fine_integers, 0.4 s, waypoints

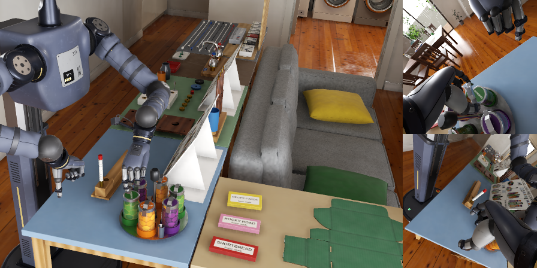R 281 -282 172, 0 0 -100, -15 99 0, 49, tips 15 2 124, 15 90 125, 7 44 75, -10 41 66, -21 39 59. L 442 -164 159, -1 0 -100, -14 99 0, 38, tips 15 -9 124, 15 -79 125, 6 -45 63, -10 -43 56, -22 -42 51. Base. Camera 1057 -1274 1034, -29 83 -48, 93 36 7
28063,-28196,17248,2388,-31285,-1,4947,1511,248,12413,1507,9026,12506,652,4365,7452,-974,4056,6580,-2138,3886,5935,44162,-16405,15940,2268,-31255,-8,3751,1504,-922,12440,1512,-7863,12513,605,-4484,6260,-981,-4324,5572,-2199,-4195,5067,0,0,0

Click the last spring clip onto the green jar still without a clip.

28072,-28113,17279,2562,-31284,14,5080,1508,247,12410,1502,9043,12505,654,4368,7376,-981,4065,6519,-2122,3888,5885,44300,-16349,14538,2309,-31355,78,2234,1604,-2597,12245,1707,-6292,12322,605,-4486,6252,-992,-4345,5563,-2128,-4115,5136,41,3,-8
